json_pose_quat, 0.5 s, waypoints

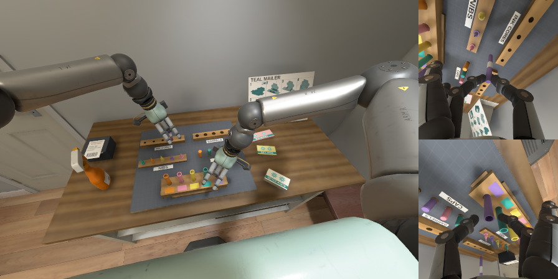R 434 -106 136, 12 23 -97, -81 58 4, 35, tips 0 -27 145, 23 95 136, 0 26 146, -23 95 135. L 637 91 206, 5 -26 -96, 94 34 -4, 6, tips 0 13 144, 23 -86 142, 0 -11 146, -23 -81 144. Base. Camera 132 -13 713, 62 -11 -78, -17 -98 0
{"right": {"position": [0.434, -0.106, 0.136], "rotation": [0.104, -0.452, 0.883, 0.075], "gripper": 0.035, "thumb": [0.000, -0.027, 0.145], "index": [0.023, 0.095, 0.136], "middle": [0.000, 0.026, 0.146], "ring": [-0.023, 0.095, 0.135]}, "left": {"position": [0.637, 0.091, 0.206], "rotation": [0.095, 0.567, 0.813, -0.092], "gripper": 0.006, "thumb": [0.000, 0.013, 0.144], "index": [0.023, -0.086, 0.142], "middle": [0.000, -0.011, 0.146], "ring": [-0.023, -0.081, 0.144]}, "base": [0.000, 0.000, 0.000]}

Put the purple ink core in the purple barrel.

{"right": {"position": [0.500, -0.130, 0.165], "rotation": [0.064, -0.494, 0.865, 0.055], "gripper": 0.036, "thumb": [0.000, -0.028, 0.145], "index": [0.023, 0.099, 0.132], "middle": [0.000, 0.025, 0.146], "ring": [-0.023, 0.103, 0.130]}, "left": {"position": [0.551, 0.008, 0.221], "rotation": [0.092, 0.570, 0.811, -0.098], "gripper": 0.000, "thumb": [0.000, 0.004, 0.140], "index": [0.023, -0.080, 0.144], "middle": [0.000, 0.004, 0.139], "ring": [-0.023, -0.079, 0.145]}}
